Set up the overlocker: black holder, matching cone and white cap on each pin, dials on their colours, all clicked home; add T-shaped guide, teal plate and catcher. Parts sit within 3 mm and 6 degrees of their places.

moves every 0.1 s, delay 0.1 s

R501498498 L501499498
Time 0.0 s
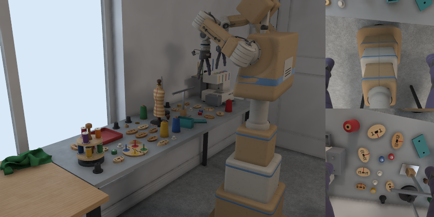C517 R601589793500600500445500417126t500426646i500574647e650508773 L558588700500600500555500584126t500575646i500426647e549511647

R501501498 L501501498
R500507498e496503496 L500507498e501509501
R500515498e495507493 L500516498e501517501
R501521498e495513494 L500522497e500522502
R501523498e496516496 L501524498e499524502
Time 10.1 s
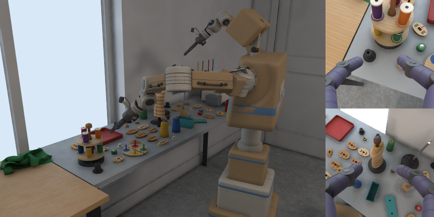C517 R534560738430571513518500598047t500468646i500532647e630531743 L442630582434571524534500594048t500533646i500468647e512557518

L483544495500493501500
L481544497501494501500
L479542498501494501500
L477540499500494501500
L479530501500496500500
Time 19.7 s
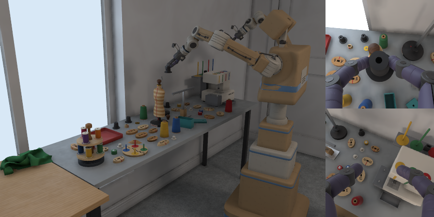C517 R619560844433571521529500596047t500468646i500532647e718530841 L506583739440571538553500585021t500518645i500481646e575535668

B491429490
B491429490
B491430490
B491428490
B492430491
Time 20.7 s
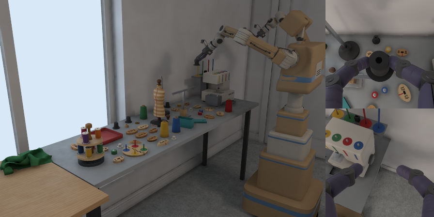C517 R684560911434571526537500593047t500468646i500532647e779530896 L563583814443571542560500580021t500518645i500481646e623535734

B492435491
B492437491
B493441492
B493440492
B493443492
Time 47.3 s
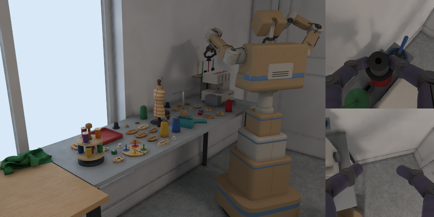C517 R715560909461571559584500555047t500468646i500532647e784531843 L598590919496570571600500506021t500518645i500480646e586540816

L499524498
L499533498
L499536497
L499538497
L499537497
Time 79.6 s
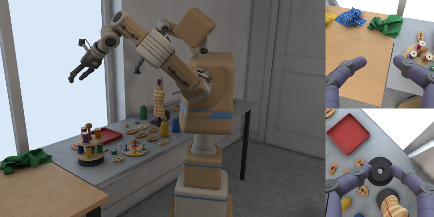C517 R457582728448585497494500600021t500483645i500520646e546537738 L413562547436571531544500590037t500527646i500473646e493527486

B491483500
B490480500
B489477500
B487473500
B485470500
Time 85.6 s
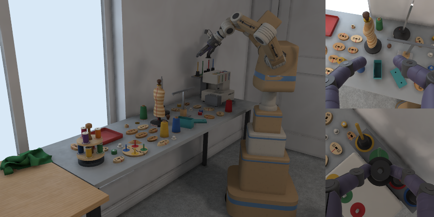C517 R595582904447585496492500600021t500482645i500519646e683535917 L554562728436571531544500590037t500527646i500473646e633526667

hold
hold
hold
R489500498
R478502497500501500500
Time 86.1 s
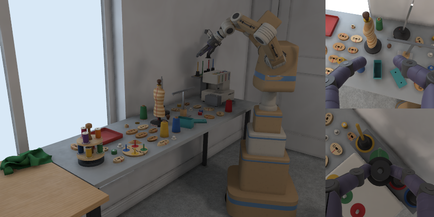C517 R594582904447585496492500600021t500482645i500519646e683535917 L554562728436571531544500590037t500527646i500473646e634526667

R477503496
R483504497
R490506498
R495507499
R499506500500501500500
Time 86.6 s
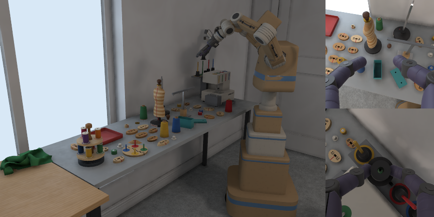C517 R584586902447585496493500600021t500482645i500519646e674534914 L554562728436570531544500590037t500527646i500473646e634526667

R501506500
R501507499
R501508499
R501505500
hold
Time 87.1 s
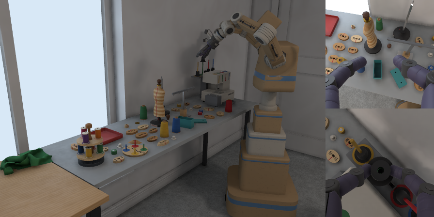C517 R584590902448585497494500600021t500482645i500519646e673536915 L554562728436571531544500590037t500527646i500473646e634526667

hold
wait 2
R502510499
R502523499
R501532500
R501537500
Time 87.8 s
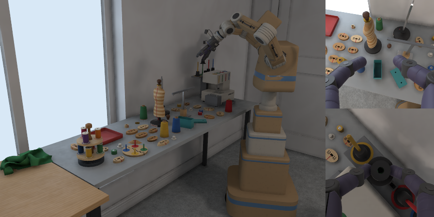C517 R584596902448585497494500600021t500482645i500519646e673539916 L554562728436571531544500590037t500527646i500473646e634526667

R502538500e498515505
R502536499e498513504
R502529499
R501520500
R501510500
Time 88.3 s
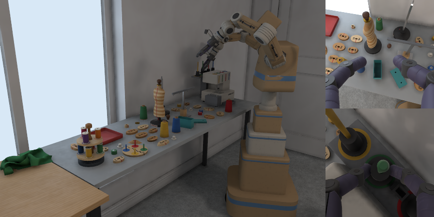C517 R584616902448585497494500600021t500482645i500519646e673547919 L554562728436571531544500590037t500527646i500473646e634526667

hold
hold
hold
Rt500519492i500470486 L498507498500499500500t500507500i500493500
Rt500507498i500489497 L495517496500498499500t500514500i500487500
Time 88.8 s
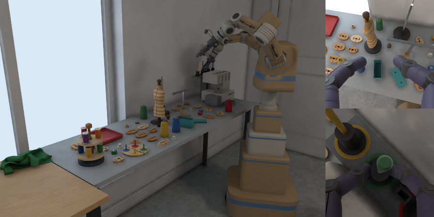C517 R584618902447585497494500600021t500482645i500519646e673548919 L554562728436570531544500590037t500527646i500473646e633526667

Rt500499500i500501500 L491526494499496498500
Rt500497500i500503500 L488532493499495498500
Rt500495500i500504500 L487536492499494498500i500496500
Rt500493500i500506500 L487538492499493498500
Rt500494500 L488538492499493498500
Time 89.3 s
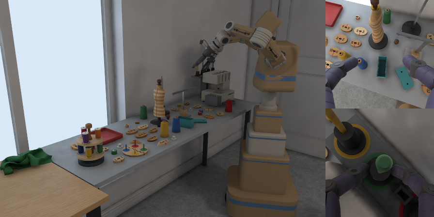C517 R584619902448585496494500600030t500477646i500523646e672548919 L547580724437574524535500594064t500541646i500461647e629532667

R502496499t500497500i500503500 L488537491499493497500
R502486499 L487538491499493497500e485509509
R501473500i500499500 L486538492499493497500
R501460499500500502500 L487538492499492497500e482518508
R501451498500500504500 L487538491500492497500
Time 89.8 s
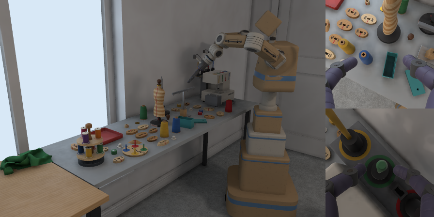C517 R584611903447585497494500600037t500473646i500527646e673546919 L540601720439578514522500598064t500541646i500460647e621538671

R501447498500500505500 L487538491500492497500
R502447498500500505500 L487537491499492498500
R502447496500500506500 L487538492499493498500
R502447494500500506500e506481493 L487538492500493497500
R503447491500500506500e505479491 L486538491500493497500
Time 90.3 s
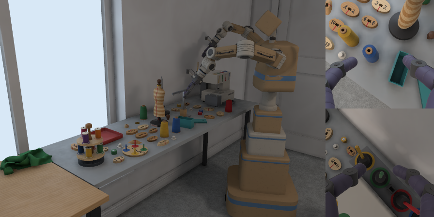C517 R584585901439579496494500600037t500473646i500526646e678538917 L532621715442581505509500600064t500541646i500460647e612548676

R504450488500500506500e504481490 L486537491500493498500e485525515
R505459480500500505500 L487536492500494498500e487527515
R506473475500500504500 L489533492500495498500
R506487473499500504500 L491526494500496499500
R506498476 L494519496500497500500
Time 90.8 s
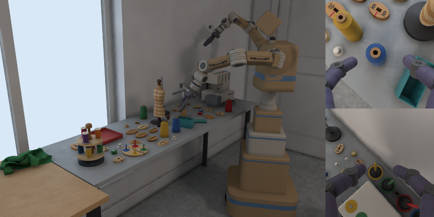C517 R586561891431572496494500600037t500473646i500526646e682528913 L524644710447585498496500600064t500541646i500460647e604560684

R505500486500500501500 L497510498
hold
hold
R501499500
hold
hold
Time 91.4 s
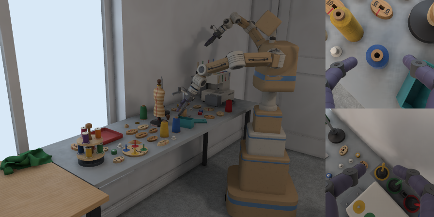C517 R587561886430571496494500600037t500473646i500526646e682528913 L523649710447585497494500600064t500541646i500460647e603564687

L502507498
L502515496
L499520496
L495520497
L494518498
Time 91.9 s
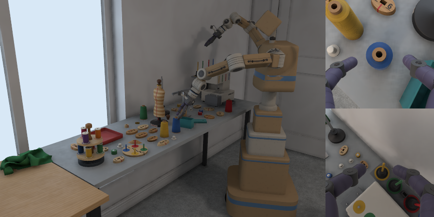C517 R587562886430571496494500600037t500473646i500526646e682528913 L522656708447585497494500600064t500541646i500460647e602568688

L495513500
L498506500
hold
hold
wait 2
Lt500495500i500505500
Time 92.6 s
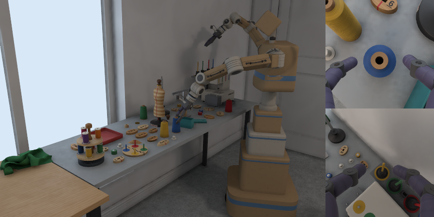C517 R587561886430571496494500600037t500473646i500526646e682528913 L520661708447585497494500600064t500541646i500460647e601572691

hold
Lt500495500i500505500
Lt500495500i500505500
Lt500495500i500505500
Li500505500
Lt500496500i500505500
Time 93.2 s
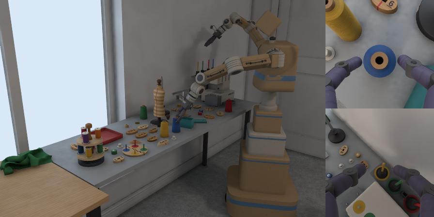C517 R587562886430571496494500600037t500473646i500526646e682528913 L520661708447585497494500600050t500533646i500467647e601572691

Lt500496500i500505500
Lt500496500i500505500
Lt500500501i500501500
Lt500492498i500513496
Lt500484495i500525492
Lt500478492i500532487
hold
L502493500t500478492i500532487
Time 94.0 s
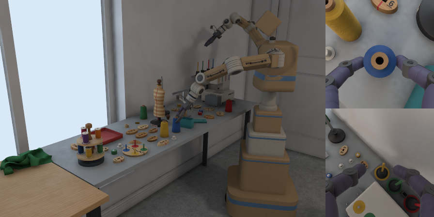C517 R587562886430571496494500600037t500473646i500526646e682528913 L520661708447585497494500600039t500528646i500473646e601572691

L502482501t500478493
L503469505500501500500
L505459511500504500500
L507454515500505500500
L507453518500505499500
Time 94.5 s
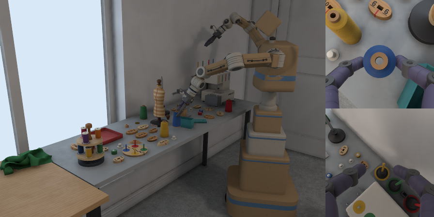C517 R587562886430571496494500600037t500473646i500526646e682528913 L520652710447585497496500600038t500528645i500473646e602565688

L507452519500506499500
L508453520500506500500
L508452520500506500500
L508453519500506499500
L508453520500507499500
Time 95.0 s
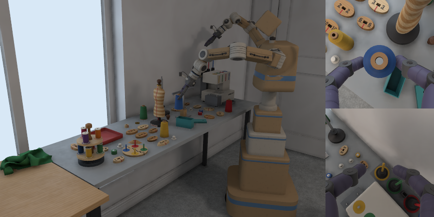C517 R587562886430571496494500600037t500473646i500526646e682528913 L524627720447584503507500600038t500528645i500473646e605550688

L508454521500507500500
L508454520500507500500
L508453520501506500500
L509453520501506500500
L509454521500506500500
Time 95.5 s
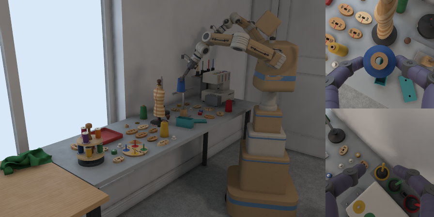C517 R587562886430571496494500600037t500473646i500526646e682528913 L528601732448585510519500598038t500528645i500473646e608537692

L508455520499506499500
L508456520500505499500
L507461518500504500500
L506471514500503500500e508484522
L505481509500502500500
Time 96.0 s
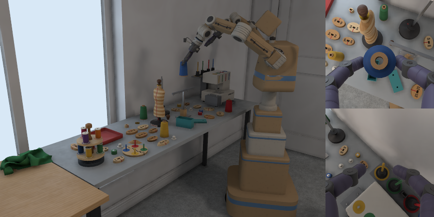C517 R587562886430571496494500600037t500473646i500526646e682528913 L532575744450585516530500595038t500528645i500473646e611526703

L503491503
hold
hold
hold
L502499499
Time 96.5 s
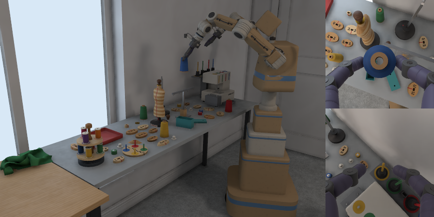C517 R587562886430571496494500600037t500473646i500526646e682528913 L533570747450585517532500595038t500528645i500473646e613522707

hold
L502499498
hold
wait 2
B500501497
B501504488
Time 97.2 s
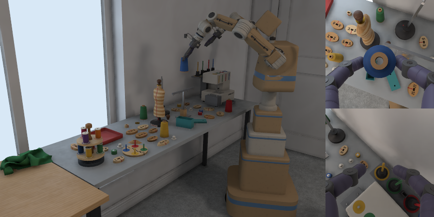C517 R587562886430571496494500600037t500473646i500526646e682528913 L533571747450585517532500595038t500528645i500473646e613522707

B502508476
B503513464
B504516454
B505519444
B506522436
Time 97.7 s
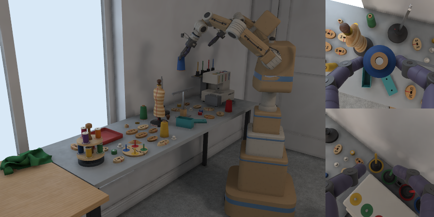C517 R596562892430571504505500600037t500473646i500526646e693528908 L527571759452585522542500591038t500528645i500473646e603522710

B506525429
B506525427
B507525426
B507525427
B507525429
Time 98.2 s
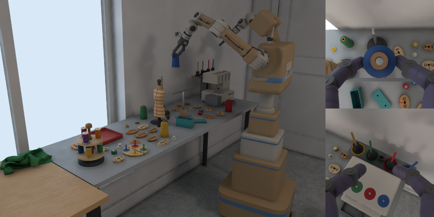C517 R622561901433571522531500595037t500473646i500526646e719528891 L520571791460585534565500576038t500528645i500473646e580522724

B506523434
L501499498 B505519443
B504516452
B503513463
B502510473
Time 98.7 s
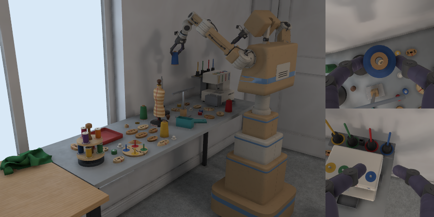C517 R643561903440571536551500586037t500473646i500526646e738528870 L520571818469585542580500560038t500528645i500473646e563522741

B501505486
B501501493
B502497488
B503493476
B504490464
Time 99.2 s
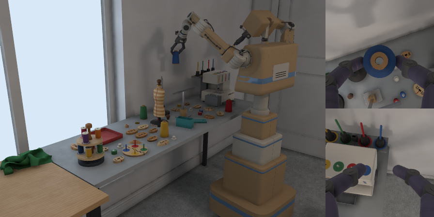C517 R653561903443571541559500581037t500473646i500526646e743528864 L523571829472585545585500553038t500528645i500473646e560522748

B505487452
B506485443
B507483434
B508482431
B508480427
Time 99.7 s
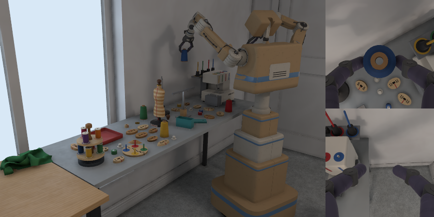C517 R685562911452571552573500568037t500473646i500526646e766528855 L543571863481585549593500536038t500528645i500473646e564522776

B508479424
B508481429
L500498497501500500500 B508482431
B507483436
B505486447
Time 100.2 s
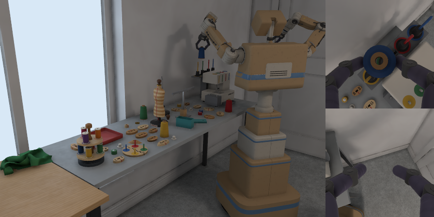C517 R733562910468571563589500545037t500473646i500526646e795528834 L583571903495585553600500509038t500528645i500473646e578522813

B504489457
B504491467
B503495480
hold
hold
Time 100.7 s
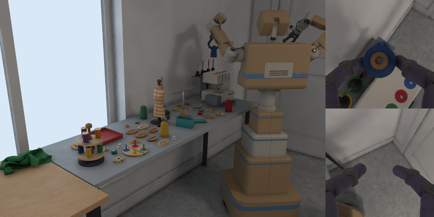C517 R758562904478571567595500532037t500473646i500526646e808528819 L609570919503585553600500494038t500528645i500473646e590522831

hold
hold
hold
hold
hold
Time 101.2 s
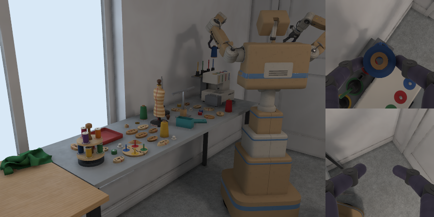C517 R758562904478571567595500531037t500473646i500526646e808528819 L609571920504585553600500494038t500528645i500473646e590522831

hold
L500500512
L501502525499500500500
L502504525
L503504519
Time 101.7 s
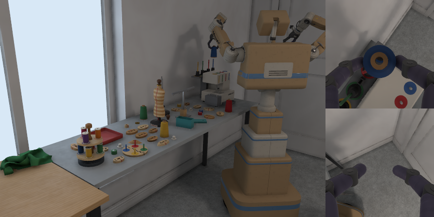C517 R757561903478571567595500531037t500473646i500526646e808528819 L609571924504585552600499494038t500528645i500473646e599524836

L501504511
L499505506
L498506501
L499508499
L499512497
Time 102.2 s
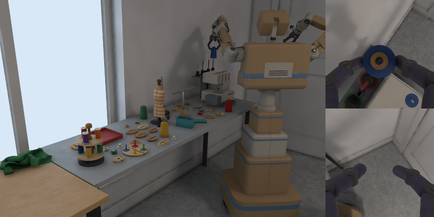C517 R758562904478571567595500532037t500473646i500526646e808528819 L610575933504585552600500493038t500528645i500473646e608530841

L499518497500500500500
L499525497
L499528497
L499530497
L499531498
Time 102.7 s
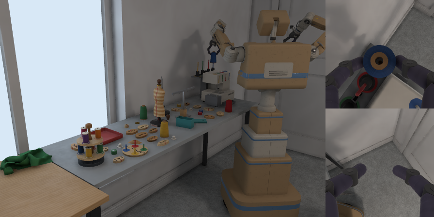C517 R758562904478571567595500532037t500473646i500526646e808528819 L610585933503586552600500494038t500528645i500473646e599533842

L499530498
L500530498
L500524498
L499517498
L499508498
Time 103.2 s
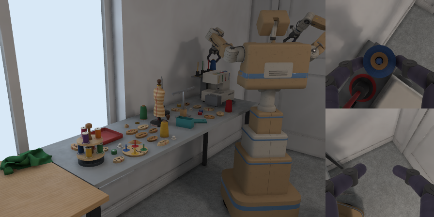C517 R758562904478571567595500532037t500473646i500526646e808528819 L610603933503585552600500494038t500528645i500473646e592540843

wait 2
L499501498
Lt500483495i500525492
Lt500494498i500509498
Lt500501500i500499500
Lt500503500i500497500
Lt500505500i500495500
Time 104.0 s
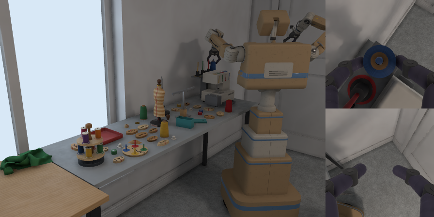C517 R758562904478571567595500531037t500473646i500526646e808528819 L610605933503585552600500493041t500529645i500472646e591542843

Lt500505500i500495500
hold
hold
L500496498
L500487498
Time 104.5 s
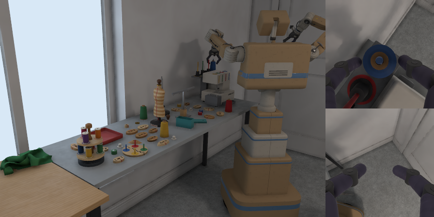C517 R758562904478571567595500532037t500473646i500526646e808528819 L610606932503585552600500493052t500534645i500466646e591542843

L500476497
L501465496501501500500
L503459493502501500500
L510466486503501500500
L517478478503502500500
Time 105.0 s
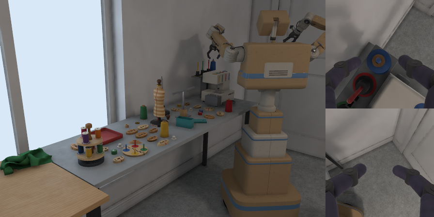C517 R758562904478571567595500531037t500473646i500526646e808528819 L610594932504585553600500493052t500535645i500466646e593535841

L522494471503502500500
L528506465504502499500
L529515464504503499500
L528520465504503499500
L527526467504503499500
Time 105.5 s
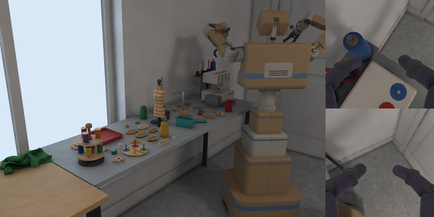C517 R758562904478571567595500532037t500473646i500526646e808528819 L624590916506580559599501489052t500535645i500466646e584531835

L523529472503502499500
L515527481502502499500
L508523489
L502514494
L500504497
